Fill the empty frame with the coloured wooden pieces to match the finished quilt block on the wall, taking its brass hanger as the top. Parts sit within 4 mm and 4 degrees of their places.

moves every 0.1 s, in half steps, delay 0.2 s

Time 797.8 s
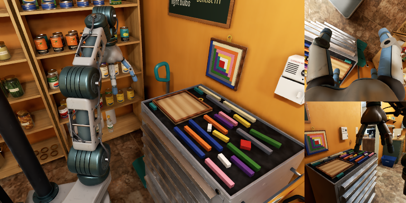C532 R456590438500600500479500598160t500407658i593500658m500593658r407500658e446561377

hold
Ri503500499r497500499
Ri511500495r489500495
Ri518500490r482500490
Ri523500486r477500486
Ri515500490r485500490
Ri514500490r486500490
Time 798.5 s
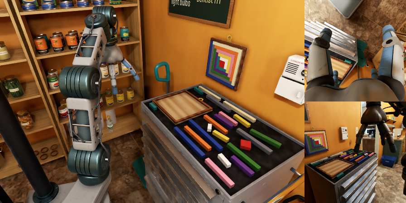C532 R456590438500600500479500598160t500407658i609500649m500593658r391500649e446561377

Ri509500492r491500492
hold
hold
R500494500i501500499r499500499
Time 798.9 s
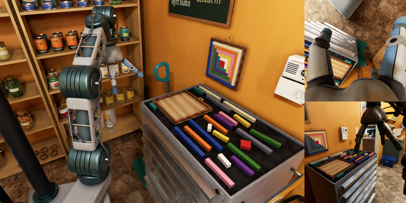C532 R456590438500600500479500598160t500407658i623500639m500593658r377500639e446561376

R500482500e500482500
R500470500e501466497
R500466500e499462496
R501478497e499476498
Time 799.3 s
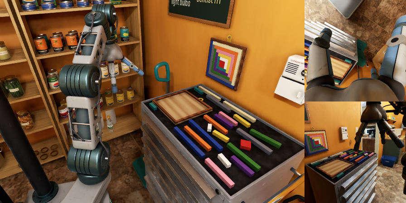C532 R456586438500600500479500598160t500407658i624500638m500593658r376500638e446558377

R500492500e499490498
hold
hold
hold
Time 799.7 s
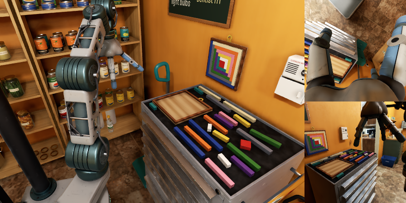C532 R456584438500600500479500598160t500407658i624500638m500593658r376500638e446554376

B500500502
B500500507
B501500516
B501500527
B501500536
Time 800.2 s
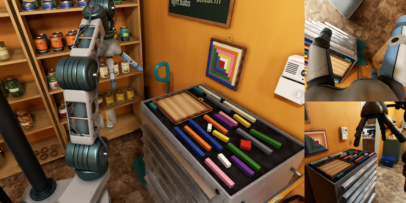C532 R454584439500600500477500597160t500407658i624500638m500593658r376500638e445554377

R497500499 B502500543
B502500550
B502500556
R497498499 B503500562
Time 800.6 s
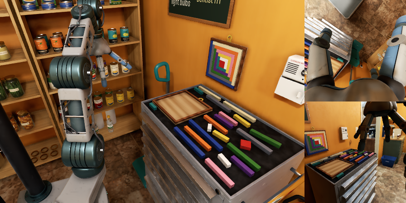C532 R438584443500600500465500594160t500407658i624500638m500593658r376500638e438554380

B503500568
B503500573
B503500576
B503500579
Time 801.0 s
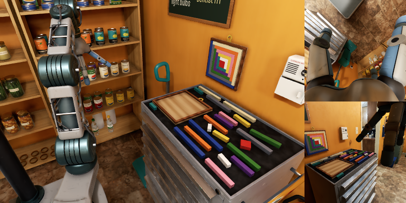C532 R417583445500600500449500586160t500407658i624500638m500593658r376500638e429554383

B503500580
R499500498 B503500580
B503500580
B503500579
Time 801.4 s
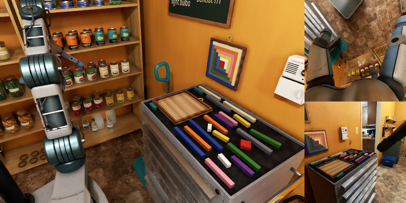C532 R384584440500600500427500569160t500407658i624500638m500593658r376500638e411554384

B503500576
B503500571
B503500566
B503500561
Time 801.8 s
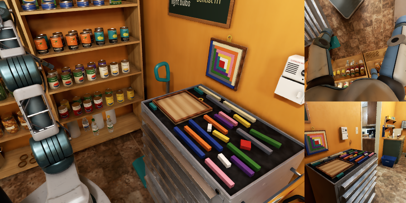C532 R358584429500600500413500550160t500407658i624500638m500593658r376500638e398554380

B502500555
R501500502 B502500548
B502500540
R504500502 B502500532
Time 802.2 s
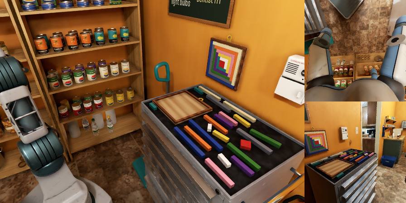C532 R341584417500600500406500534160t500407658i624500638m500593658r376500638e388554376

B501500523
B500500514
R501500502 B501500505
B507500500
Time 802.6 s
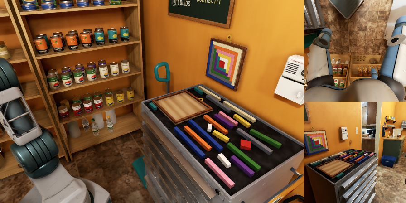C532 R335584411500600500404500527160t500407658i624500638m500593658r376500638e385554374

B519500499
B532500500
B544500500
B552500501
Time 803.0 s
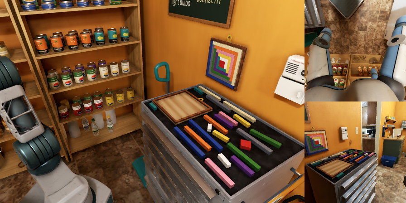C532 R337584419500600500404500527160t500407658i624500638m500593658r376500638e387554382

B558500501
B560500501
B560500501
B556500501
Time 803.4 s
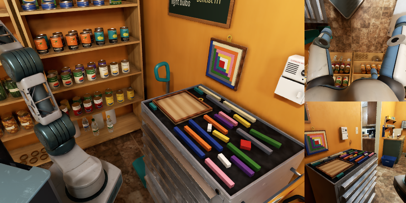C532 R344584443500600500404500527160t500407658i624500638m500593658r376500638e394554406

B549500500
B540500500
R499498496 B528500500
B515500500
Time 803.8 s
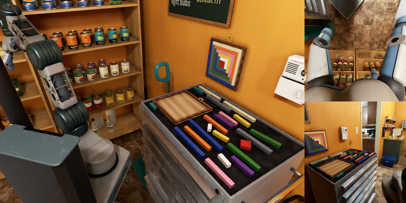C532 R349584465500600500404500527160t500407658i624500638m500593658r376500638e399554427

B505500497
B500500490
B500500478
R502500503 B502500466
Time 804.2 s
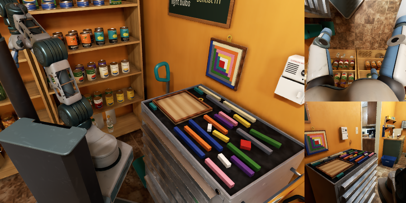C532 R351583468500600500404500528160t500407658i624500638m500593658r376500638e401554431

B504500457
R504500502 B504500449
B504500442
B505500434
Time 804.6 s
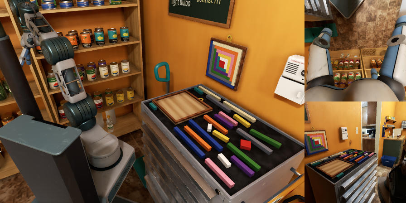C532 R361584479500600500407500538160t500407658i624500638m500593658r376500638e406554435

B506500429
B506500425
B506500423
R502498499 B506500422
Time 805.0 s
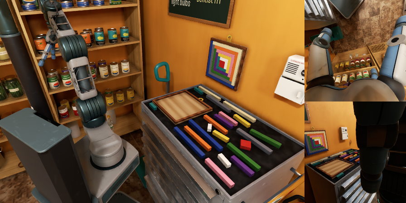C532 R388584496500600500419500558160t500407658i624500638m500593658r376500638e422554444

B506499423
B506499425
R500500500 B505499429
B505500434
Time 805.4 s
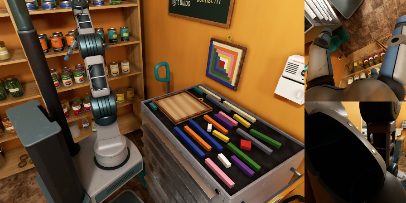C532 R418583508500600500435500576160t500407658i624500638m500593658r376500638e439554449

B505500440
B504500448
B503500456
B503500466
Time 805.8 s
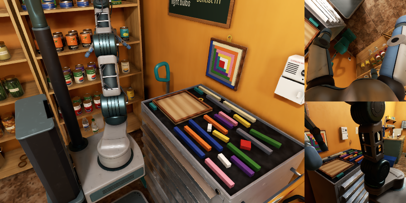C532 R443584511500600500450500587160t500407658i624500638m500593658r376500638e452554449

R497500499 B502500477
B501500488
R494500499
hold
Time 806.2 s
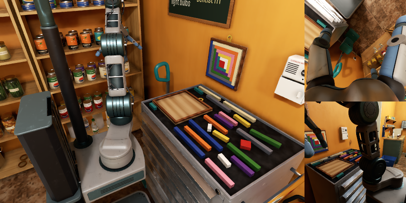C532 R454584511500600500457500590160t500407658i624500638m500593658r376500638e458554449

hold
hold
R513508487500506500500t500504500m500496500
R528518474500512500500t500512500m500488500
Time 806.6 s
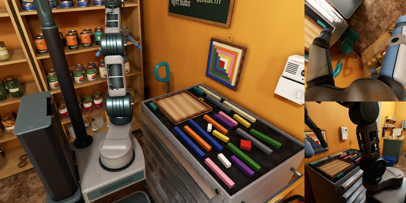C532 R453584511500600500457500590160t500407658i624500638m500593658r376500638e458554449

R549528458500520500500t500512500
R562538445500526500500t500511499m500489499
R569542438500528500500t500511500m500490500
R571542436500530500500t500511500m500489500
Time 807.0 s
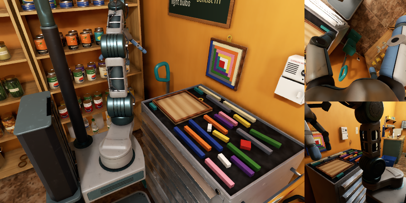C532 R462590503500600500469500595142t500420658i624500638m500581658r376500638e462553437

R570542439500530500500t500512500m500488500
R568542440500528500500t500511500m500489500
R569542438499528498500t500511500m500489500
R569542438497530499500t500512500m500489500
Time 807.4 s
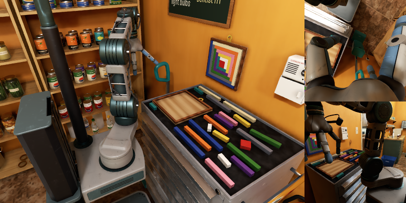C532 R477599490500600501491499600114t500435658i624500638m500568658r376500638e464554421

R570542439498530501500t500512500m500489500
R570544439500528500500t500512500m500489500e488512464
R569544438499528498500t500512500m500488500
R568542440499530498500t500512500m500488500
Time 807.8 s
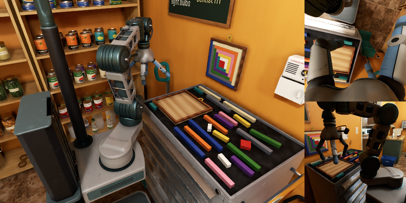C532 R492608476499600500512500599087t500449658i624500638m500555658r376500638e464557411

R571542441499530498500t500513500m500488500
R572540438500530500500t500513500m500487500
R571538436500530500500t500513500m500487500
R572536438500530500500t500511500m500487500
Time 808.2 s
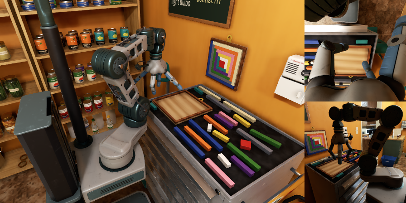C532 R506617463500600500534500594057t500465658i624500638m500541658r376500638e461559407

R572534438500530500500t500506500m500487500
R573532437499530498500t500504498m500494498
R572530435499530498500t500512495i496500503m500483493r504500503
R572530435499530498500t500503499i499500500m500495498r501500500
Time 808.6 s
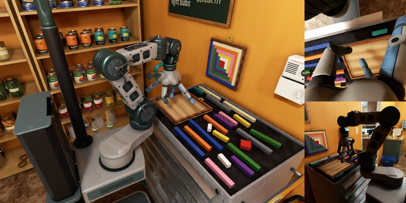C532 R522625449499600500554500584032t500476657i624500638m500527658r376500638e463559409

R573528437499530498500t500507497i496500503m500487495r504500503
R573528437499530498500t500510495i495500504m500483491r505500504
R575528436499530498500t500498501i502500499m500503502r498500499
R575528436499532498500t500491505i503500498m500511506r497500498
